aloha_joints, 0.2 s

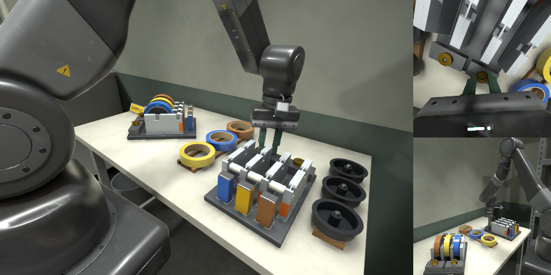R joints 15 45 93 0 42 139, 501 -188 56, 0 0 -100, -44 90 0, 25. Torso joints 463. Base. Camera 21 -290 331, 75 47 -46, 54 -84 1
[0.265, 0.790, 1.620, 0.000, 0.730, 2.420, 0.23, 0.463, 0.000, 0.000, 0.000]

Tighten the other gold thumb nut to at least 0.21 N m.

[0.264, 0.788, 1.620, 0.001, 0.734, 2.856, 0.32, 0.463, 0.000, 0.000, 0.000]
